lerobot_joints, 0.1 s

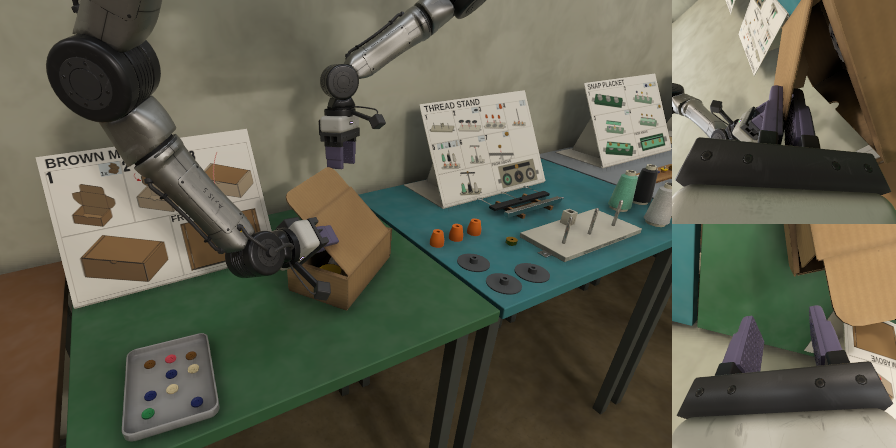R joints 56 18 -111 84 65 -58 -138, 377 -54 203, -13 4 -99, -57 81 11, 50. L joints 27 27 -127 70 -113 -53 23, 191 75 128, 34 -91 -23, 54 39 -75, 7. Torso joints 713. Base. Camera -447 379 541, 78 -40 -48, -45 -89 0
{"right_j1.pos": 55.9, "right_j2.pos": 18.2, "right_j3.pos": -111.2, "right_j4.pos": 83.9, "right_j5.pos": 65.2, "right_j6.pos": -58.3, "right_j7.pos": -138.4, "right_grip.pos": 53, "left_j1.pos": 27.3, "left_j2.pos": 26.7, "left_j3.pos": -126.7, "left_j4.pos": 69.9, "left_j5.pos": -112.9, "left_j6.pos": -53.4, "left_j7.pos": 22.8, "left_grip.pos": 8, "t1.pos": 712.8, "forward.pos": 0.0, "left.pos": 0.0, "turn_left.pos": 0.0}

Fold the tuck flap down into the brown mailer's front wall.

{"right_j1.pos": 58.9, "right_j2.pos": 12.9, "right_j3.pos": -111.3, "right_j4.pos": 86.0, "right_j5.pos": 65.0, "right_j6.pos": -67.2, "right_j7.pos": -131.6, "right_grip.pos": 53, "left_j1.pos": 27.1, "left_j2.pos": 26.6, "left_j3.pos": -126.7, "left_j4.pos": 69.5, "left_j5.pos": -113.1, "left_j6.pos": -53.9, "left_j7.pos": 22.7, "left_grip.pos": 0, "t1.pos": 712.5, "forward.pos": 0.0, "left.pos": -0.1, "turn_left.pos": 0.0}
